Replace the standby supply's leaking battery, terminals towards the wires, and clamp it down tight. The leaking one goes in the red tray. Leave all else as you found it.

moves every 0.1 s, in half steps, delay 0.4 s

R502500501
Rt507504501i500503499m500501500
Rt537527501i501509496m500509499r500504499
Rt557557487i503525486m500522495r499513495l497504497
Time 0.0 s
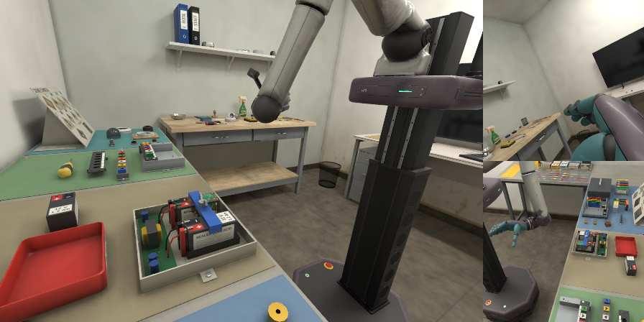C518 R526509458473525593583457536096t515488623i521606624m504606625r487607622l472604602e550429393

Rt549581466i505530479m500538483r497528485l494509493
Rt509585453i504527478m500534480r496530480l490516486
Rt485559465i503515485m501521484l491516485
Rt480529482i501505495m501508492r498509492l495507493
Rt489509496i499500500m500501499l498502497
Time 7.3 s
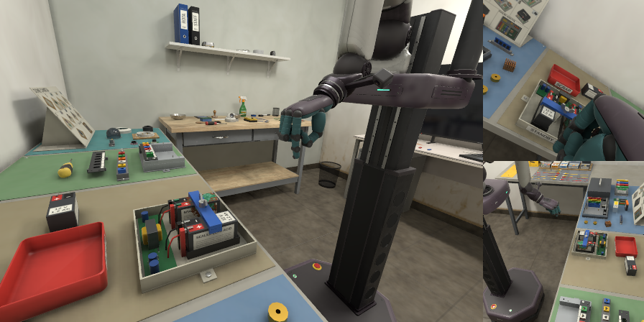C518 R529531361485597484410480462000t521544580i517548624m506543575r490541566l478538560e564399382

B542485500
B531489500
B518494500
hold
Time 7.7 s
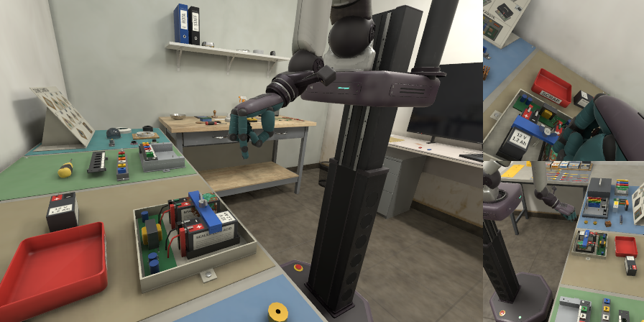C518 R502531358485598484410480462000t521544580i517548624m506543575r490541566l478538560e537399379

hold
hold
hold
hold
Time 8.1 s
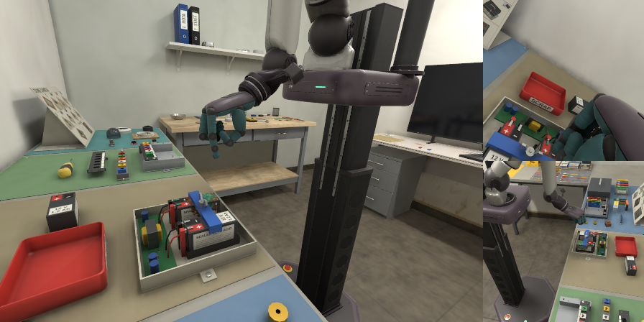C518 R490531357485598484410480462000t521544580i517548624m506543575r490541566l478538560e523399377

hold
R500498504
hold
hold
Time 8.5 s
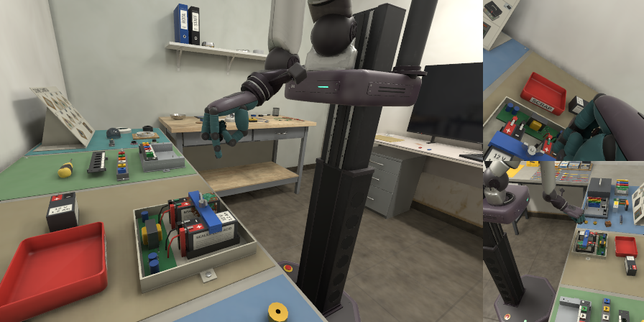C518 R491531356485598484410480462000t521544580i517548624m506543575r490541566l478538560e523399377

hold
R493510495500512500500
R488520488500524500500
R482530480500534500500
R480532476499540502500
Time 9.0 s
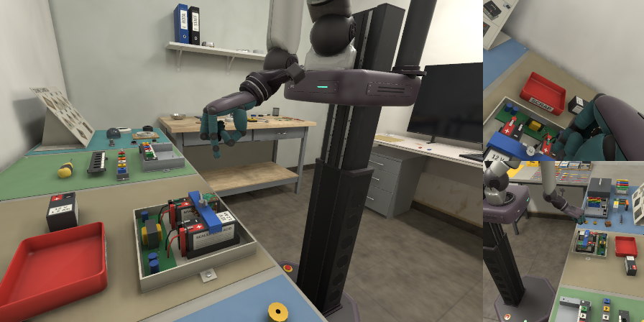C518 R490531357485598484410480462000t521544580i517548624m506543575r490541566l478538560e522399377

R480534476499542502500
R479534478499542502500
R479536478500542500500
R479536478500542500500
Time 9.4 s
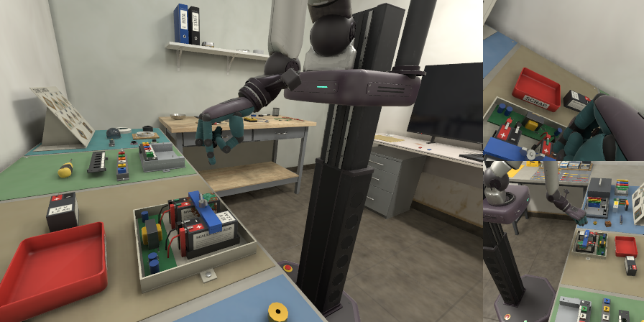C518 R487535354483598486405480478000t521544580i517548624m506543575r490541566l478538560e524403371

R481532479500540500500
R484528482500534500500
R489518489500522500500
hold
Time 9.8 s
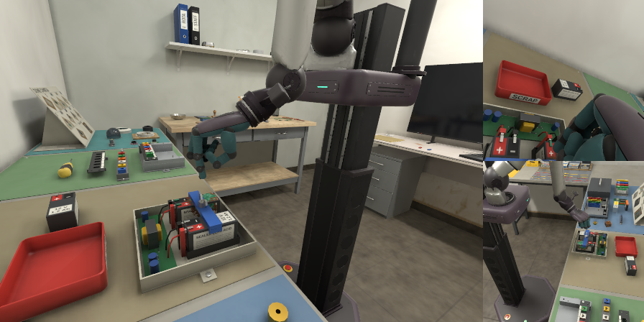C518 R483541350479597491402479502000t521544580i517548624m506543575r490541566l478538560e527410363

R499500502500504500500
R501498503
hold
hold
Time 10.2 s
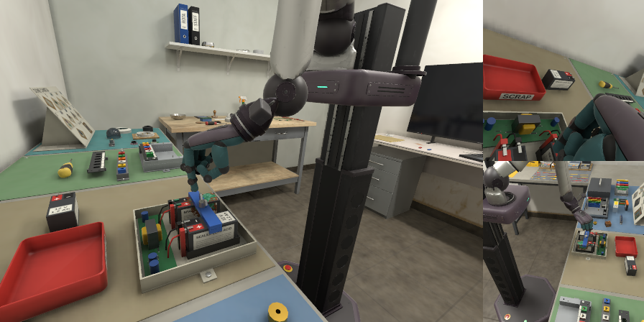C518 R481545347478597494404479517000t521544580i517548624m506543575r490541566l478538560e527414359

R502518501
R502534501
R505548498
R510544498
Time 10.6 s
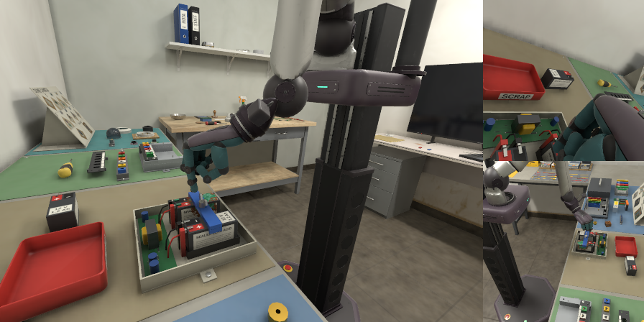C518 R481545347478597495404479518000t521544580i517548624m506543575r490541566l478538560e527414359

R518530494
R526514496
R533502503
R538498514
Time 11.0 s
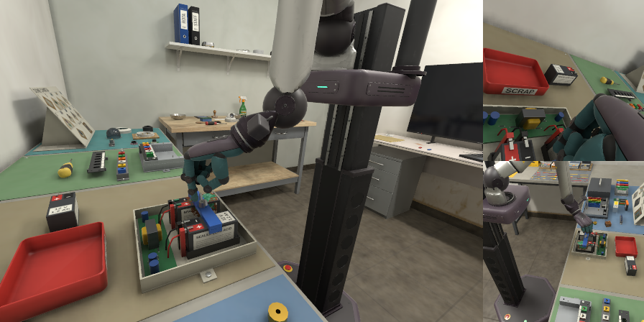C518 R482552346478597495404480518000t521544580i517548624m506543575r490541566l478538560e526421356

R535498530i499503501
R529498545i500502501
R507498555i500502501
R483498556i500499500
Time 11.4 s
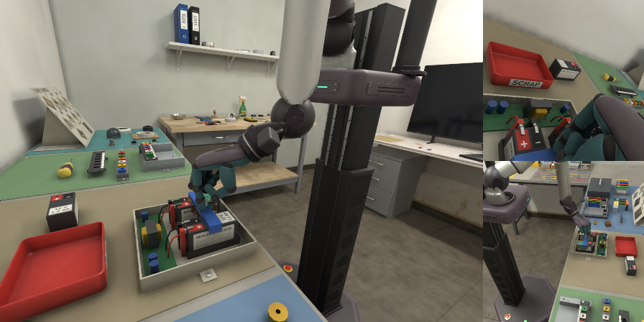C518 R486554346478597495404479518000t521544580i517550625m506543575r490541566l478538560e528422354

R457498541i500496499
R446498516i500496499
R447498487
R461498464
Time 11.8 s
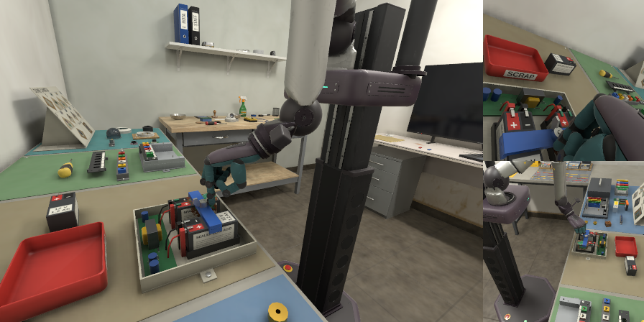C518 R489554353478597494404479518000t521544580i517550625m506543575r490541566l478538560e527422354

R486498451i500501500
R512496446
R537496459i500501500
R552496478i500501501
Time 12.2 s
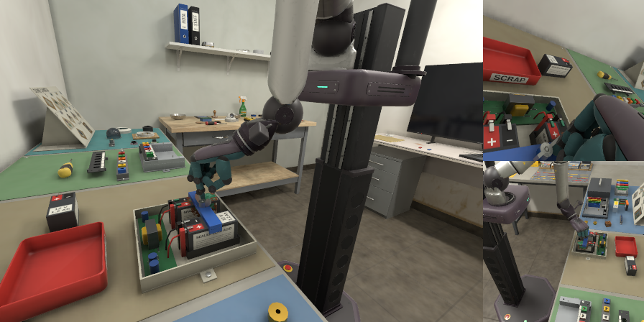C518 R481554353478597495404480518000t521544580i518544623m506543575r490541566l478538560e524422356

R554498510i499502501
R546498534
R522498552
R498498558
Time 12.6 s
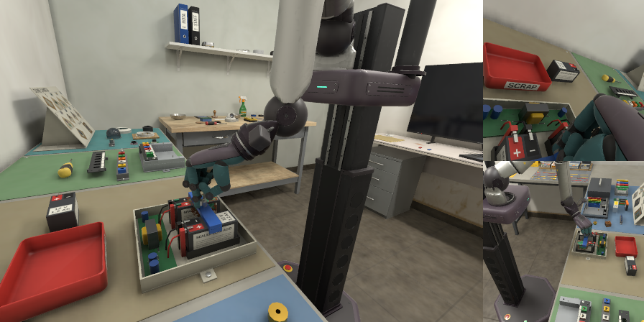C518 R483554346478597495404479518000t521544580i518546624m506543575r490541566l478538560e526422355

R469498548
R450498531
R445498501
R452498476
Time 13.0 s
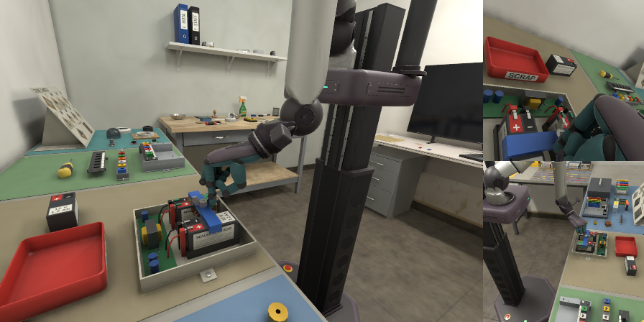C518 R490554351478597494404479518000t521544580i517547624m506543575r490541566l478538560e529422354

R474498454
R496498446i499503501
R524498452i499504501
R546498467
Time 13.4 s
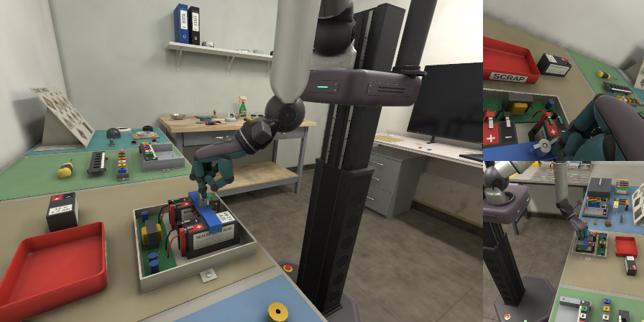C518 R481554354478597495404480518000t521544580i518545624m506543575r490541566l478538560e524422356

R556498495e533498483
R554498522
R535498545
R511498557
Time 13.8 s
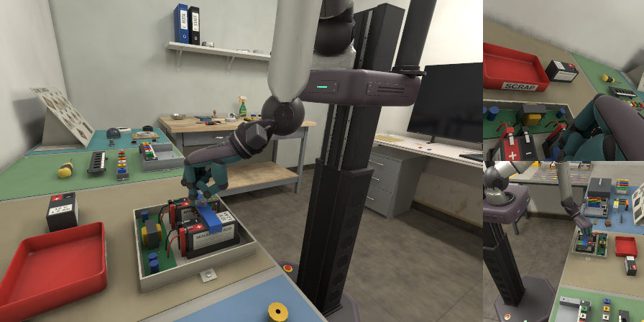C518 R483554346478597495404479518000t521544580i517550625m506543575r490541566l478538560e527422355

R482498553
R459498541
R446498514i499503501
R446498488
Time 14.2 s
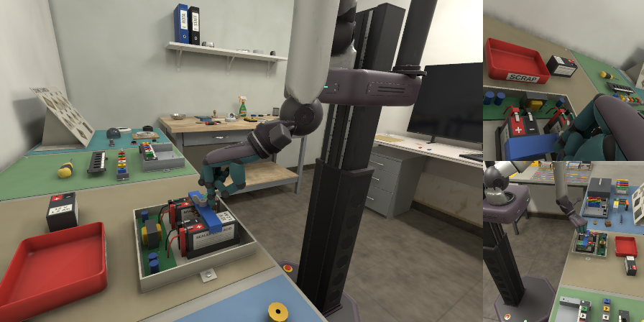C518 R490553351478597494404479518000t521544580i517547624m506543575r490541566l478538560e530422353

R462498462
R485498448i499505502
R515498448
R538498460i499503501
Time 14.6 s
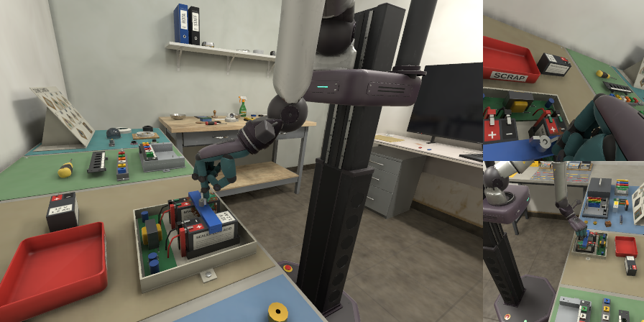C518 R482553355478597495404480518000t521544580i518545624m506543575r490541566l478538560e526422355

R553498483i500501500
R554498510i500497499
R544498536i500497499
R526498552i500497499
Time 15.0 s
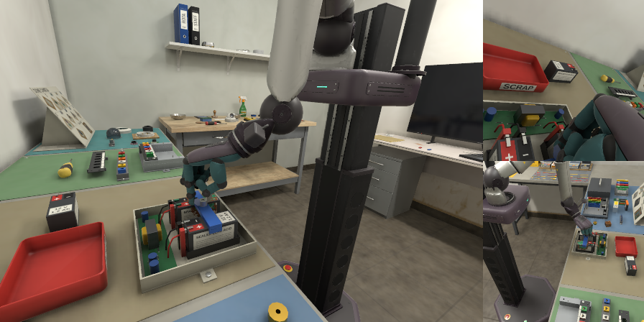C518 R481553347478597495404479518000t521544580i516552626m506543575r490541566l478538560e527422355

R495498559i500498499
R470498552
R451498529i500502501
R445498503i499502501
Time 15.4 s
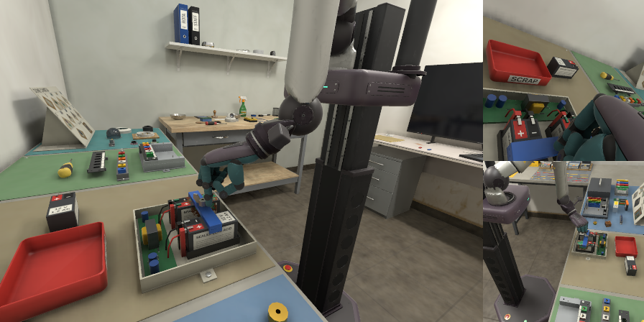C518 R489553348478597494404479518000t521544580i517550625m506543575r490541566l478538560e531421353

R454498476i499502501
R469498455i499504501
R498498447i499505502
R523498449
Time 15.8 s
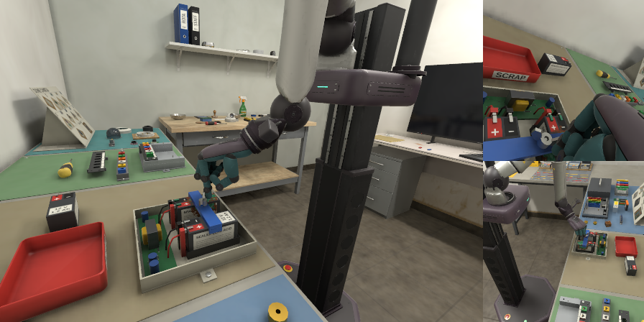C518 R484553355478597495404480518000t521544580i518544623m506543575r490541566l478538560e526421355

R547498470i499504501
R557498493
R552498522
R536498543
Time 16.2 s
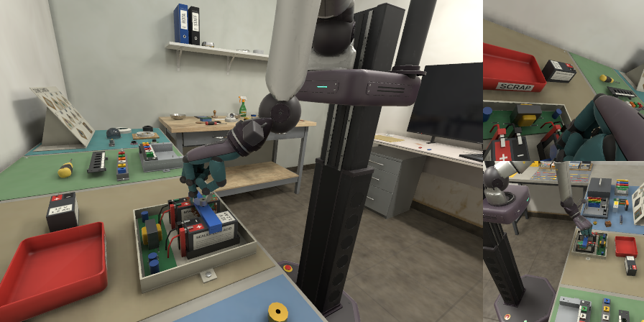C518 R481553348478597495404479518000t521544580i517549625m506543575r490541566l478538560e527421354

R507498555i500502501
R486498555i500502501
R484488534i500501500
R493476512i500499500
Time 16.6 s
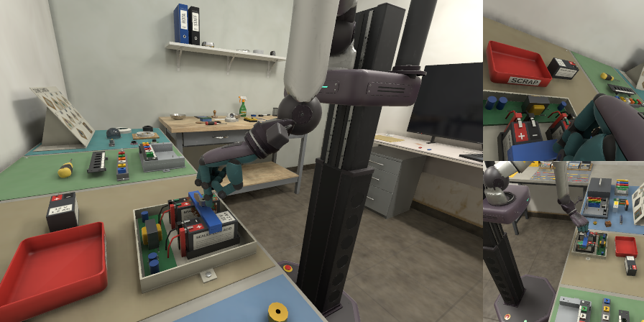C518 R489553348478597495404479518000t521544580i517548624m506543575r490541566l478538560e531421353

R493462491502500490500
R486456481507500479500
R475464477509500467500
R471478477508500464500e486454544
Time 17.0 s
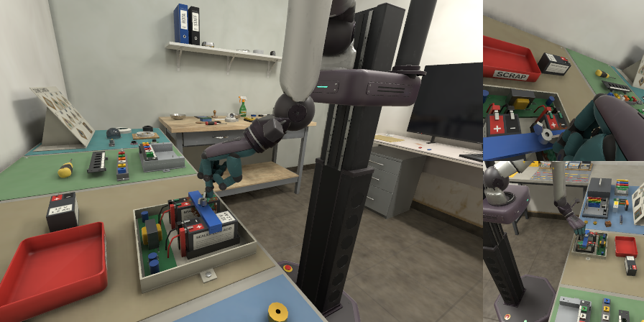C518 R487551355478597494404480518000t521544580i518547624m506543575r490541566l478538560e529419355

R479490483504500474500
R491496490502500486500
hold
R502498501
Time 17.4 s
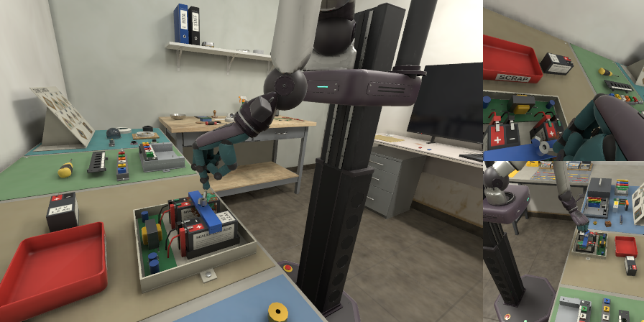C518 R485546352491600499402491518000t521544580i517548625m506543575r490541566l478538560e529411360

hold
hold
Rt500500508i499509503m500500504
Rt498492529i500528505m499505522
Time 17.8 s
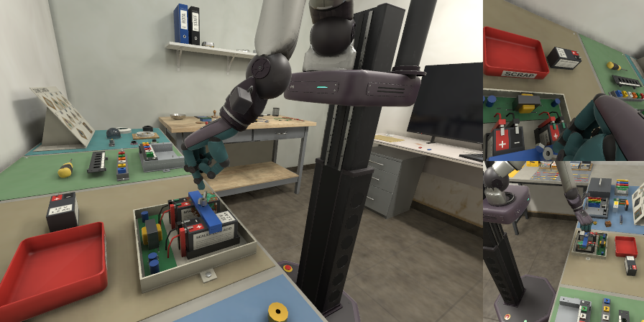C518 R484545350500600500402500518000t521544580i517548625m506543575r490541566l478538560e527408364

Rt495468542i501545502m499529543l500501500
Rt495450533i504541499m500554543l501501500
Rt497456513i504526496m501550525
Rt498473499i503515496m501534506
Ri504509498m501515500
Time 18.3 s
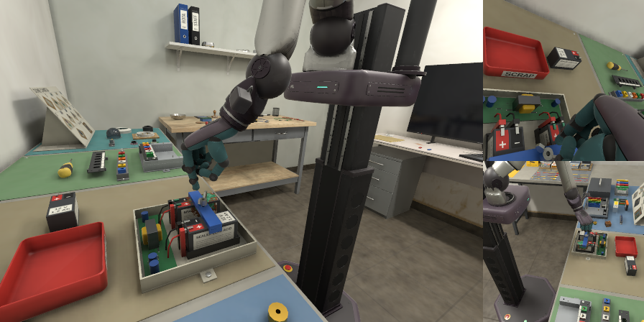C518 R484545350500600500402500518013t519535610i517576629m505550601r490541566l478538560e527408364

hold
Rt500507501i502496500m500495499
R501502503t500517502i500486501m500489500
R501506503t500516501i500486501m500488500
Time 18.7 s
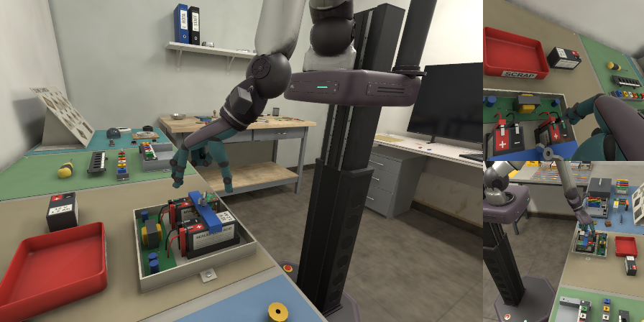C518 R484545350500600500402500518096t515490623i522603625m506604626r490541566l479539560e527408364

R501510503t500512500i500488500m500488500
R501514503t500511500i500489500m500488500
R501518503t500513500i500489500m500488500
R501520503t500513500i500488500m500488500
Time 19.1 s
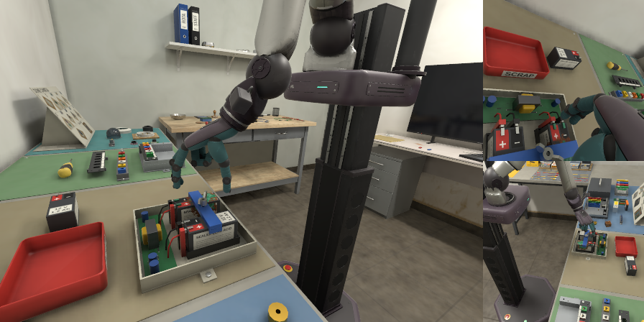C518 R484546350500600500402500518076t515503625i523592626m506595625r490541566l479539560e527409364

R501520503t500510500i500488500m500488500
R501520503t500509500i500488500m500488500
R501518503t500501499i500498499m500498499r500500499
R501514503t501507498i500496499m500497499r500500497l500500498
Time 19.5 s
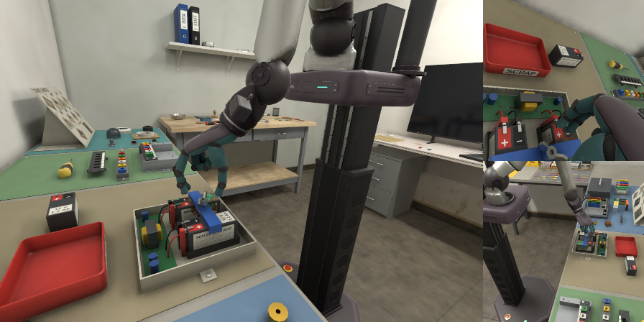C518 R484549350500600500402500518046t515518625i524578626m506580625r490541566l479539560e526411362

R501510503t500503500i500495500m500495500r499500500l501500500
Rt500502501i500497501m500496501l500500501
R501502503t500501501i500496500m500496500r500500501l500500501
Rt500504500i500495500m500495500
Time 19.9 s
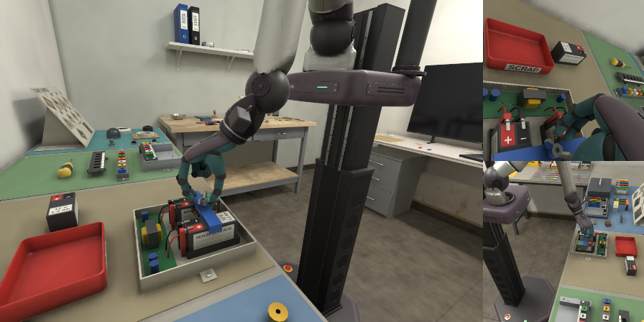C518 R484552350500600500402500518030t515525624i524569625m506571625r491541565l479539559e525414360

Rt500505500i500494500m500495500
Rt500505500i500495500m500495500
Rt500504500i500495500m500495500
Rt500505500m500495500
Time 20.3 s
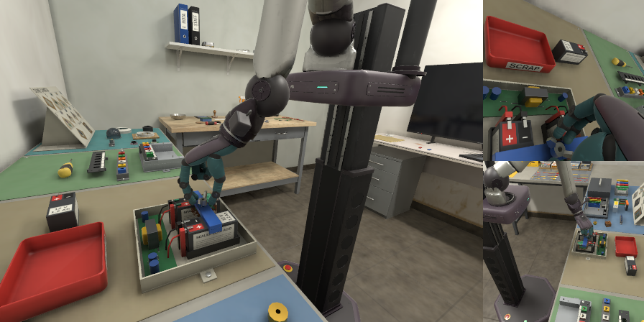C518 R484553350500600500402500518020t515528625i524563625m506565625r490541566l478539560e525415360

Rt500503499i500498499m500499499
Rt500507497i499497498m500498498r500500498l500500498
Rt500509497i499497498r500500497l501500497
R501496503i499496499m500496499r500500497
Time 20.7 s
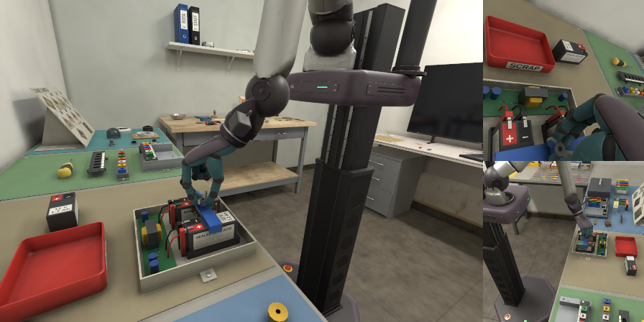C518 R484553350500600500402500518012t515532625i524558626m506559626r490541566l479539560e525415360

R501488503r500500497l501501497
R500474504500502500500t501508498r500500497
R500466511m500496498r500500497l500500498
R494466524r500500497l500500498
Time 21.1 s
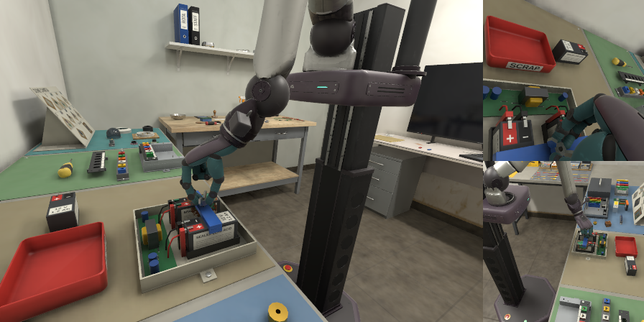C518 R484553350500600500402500518010t515534624i524557625m506559625r490541563l479539557e525415360

R489474547
R480488578500498500500i499496499r500501497l500501498
R471500605l500501498
R469506621i499495498
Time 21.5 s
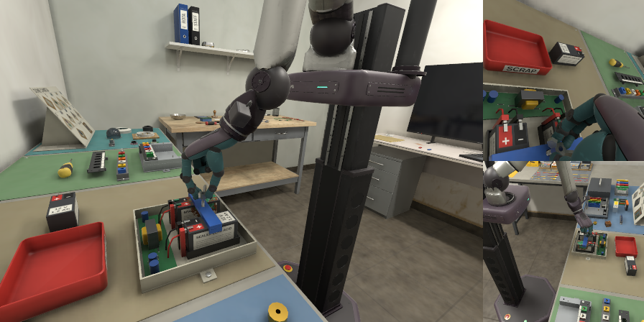C518 R484549350500600500402500519009t515534624i524557625m506559625r490540560l479540555e525412362

R468514623t501509497m499495498r499501499l500501499
R471526618
R476548600
R483576573
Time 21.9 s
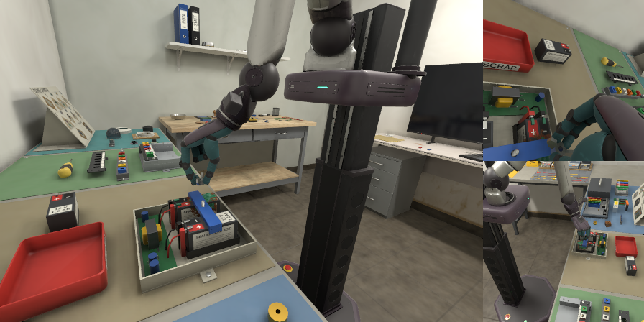C518 R479547366500600500402500518009t515534624i523557625m507559625r491541557l478541552e520409368

R490590546
R496586524
R498568514
R501548509
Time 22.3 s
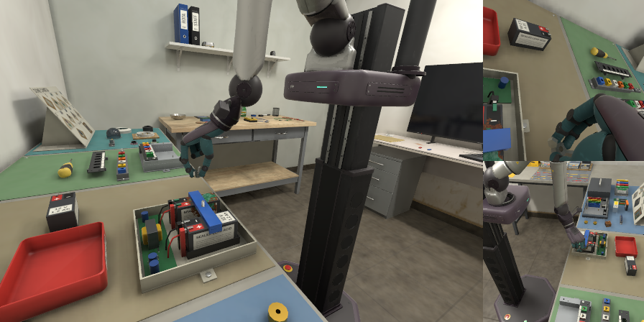C518 R474555384500600500402500518009t515534624i523557625m506559625r490542556l478542551e505416377

R500530504t500505499i500498499m500498499
R501516503t500501500i500499500m500499500
Rt500498500i500502500m500502500
R501502503t500496500i500504500m500504500
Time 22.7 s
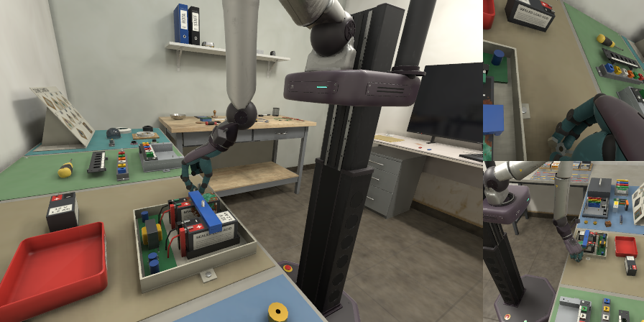C518 R473568387500600500402500518009t515534624i523557625m506559625r490542556l478542551e497429377

Rt500493500i500510500m500508500r500499502l500499501
Rr500499504l501498503
Rt500497500l501497504
Rt500498500r500499506l501499505
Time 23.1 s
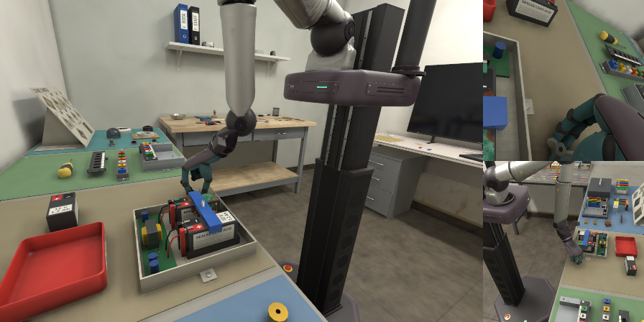C518 R473570387500600500402500518013t515532624i524559625m506561625r490542556l478542551e496432377

R502488501t500494500i500505500m501505500
R502468501r500500504l500500503
R502438501500498500500t500496500r500500502
R501406498m500501500r500500502l500500502
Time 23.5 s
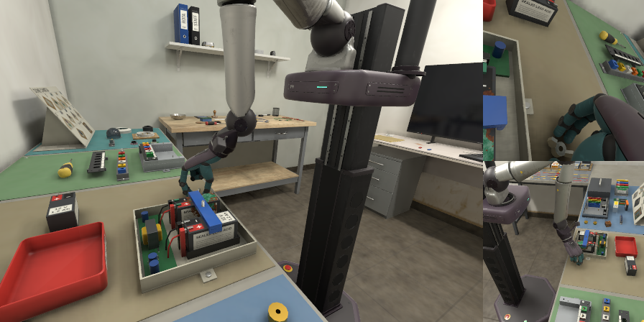C518 R473570387500600500402500518026t515527624i524567625m506568625r490541560l479539555e496432377

R505392489500492500500
R511400468500482500500
R519428445500472500500
R523458425500462500500
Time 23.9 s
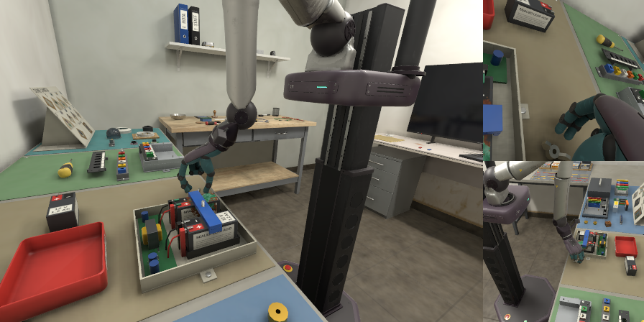C518 R474562387500600500401500517036t515521624i524572625m507572625r490540565l478539559e500423378

R525482413500456500500
R527492409500454500500
R527496409498454499500
R527496409498454499500
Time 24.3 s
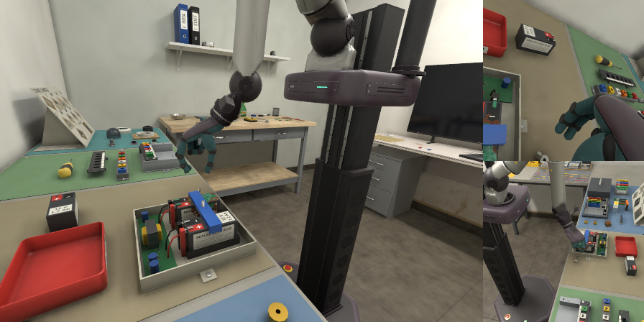C518 R475548381500600500400500506036t515521624i524572625m506572625r490540566l478539560e508410379

R525500413498456499500
R523506425500462500500
R518516440500470500500
R512530462498480499500
